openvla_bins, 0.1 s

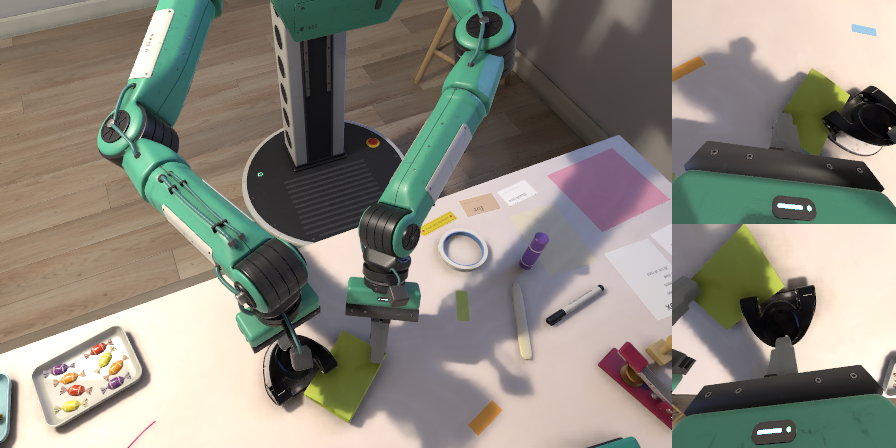R -81 183 781, 0 58 82, -82 47 -33, 0. L 66 209 800, -6 96 28, -99 -8 6, 0. Camera 808, 1 -58 -81

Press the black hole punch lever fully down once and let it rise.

127 129 131 128 128 128 1 128 128 128 128 128 128 0
